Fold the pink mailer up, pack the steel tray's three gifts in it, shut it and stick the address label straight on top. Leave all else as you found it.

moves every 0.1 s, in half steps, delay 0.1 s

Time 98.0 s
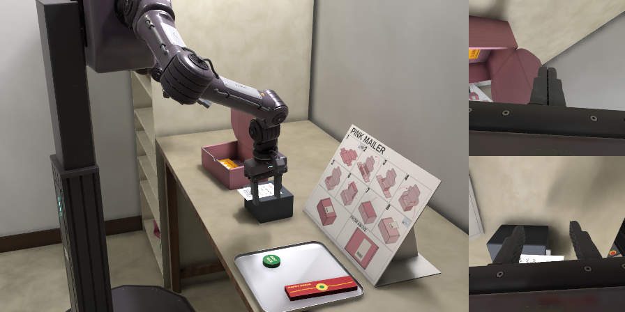C523 R524682597504600506411506455058e475574547 L477661757581559493539456581000e350607741

R500506394493500504500
R501512397493500504500
R502522401493500502500
R502542409
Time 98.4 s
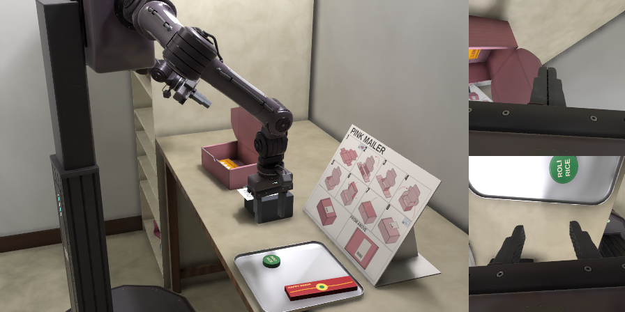C523 R524684577501600502411501454058e477565546 L477661757581559493539456581000e350607741

R499560421
R498544456500500500500
hold
R498498501
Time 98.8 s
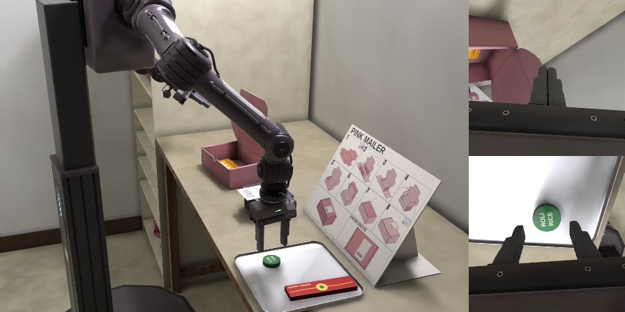C523 R525695561500600501411500454058e474572546 L477661757581559493539456581000e350607741

hold
hold
hold
hold
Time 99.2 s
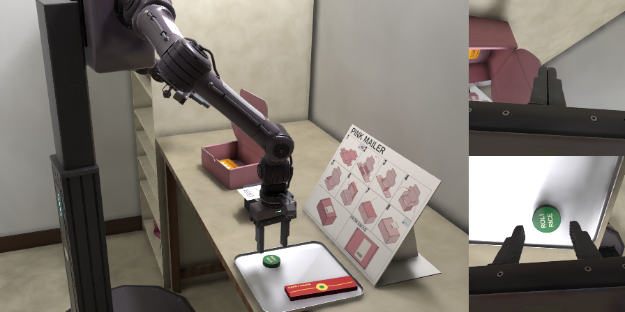C523 R525695561500600500411500454058e474572546 L477661757581559493539456581000e350607741

R498498501
R497498503
hold
hold
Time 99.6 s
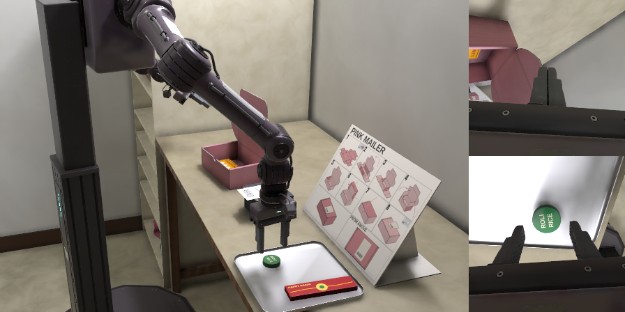C523 R525695561500600500411500454058e474572546 L477661757581559493539456581000e350607741

hold
R498530501
R495558503
R495554505
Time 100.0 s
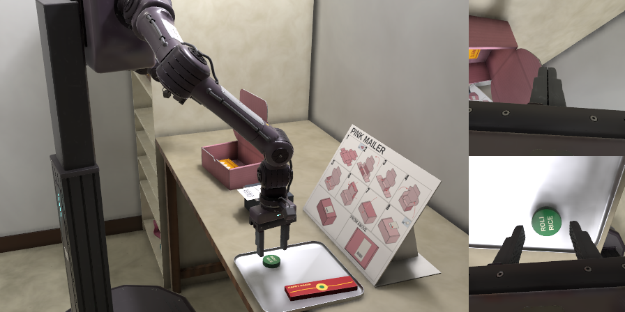C523 R525699561500600500411500454058e473576547 L477661757581559493539456581000e350607741

R497534503
R498516501
hold
hold
